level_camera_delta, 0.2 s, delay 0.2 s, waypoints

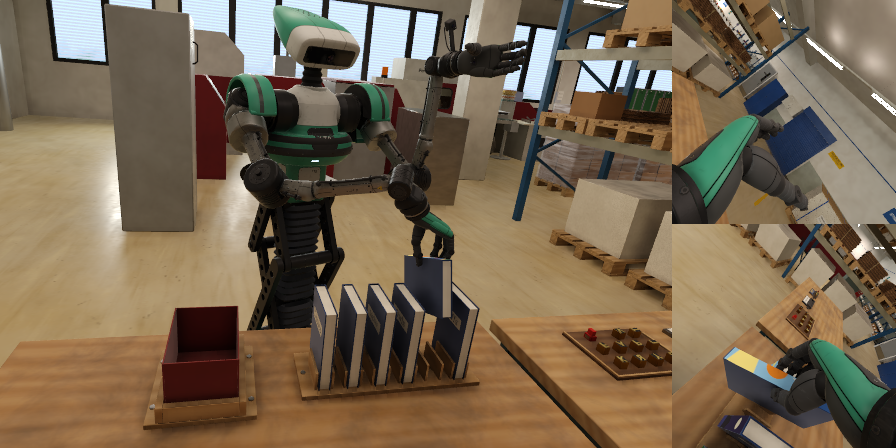R 254 403 941, 1 100 -2, 94 -1 33, 20, tips 17 28 124, 25 63 126, 4 63 125, -12 62 122, -27 60 109. L 356 -85 1061, -14 -12 -98, -99 8 14, 96, tips 15 12 123, 21 -106 124, 4 -106 125, -13 -107 122, -28 -104 102. Base. Camera 662, 3 33 94, 100 -9 0

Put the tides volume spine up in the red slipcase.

R491434493501505493485t501539482i495477491m500491496r501494498l501497499 L499500501500500500500 B500500500
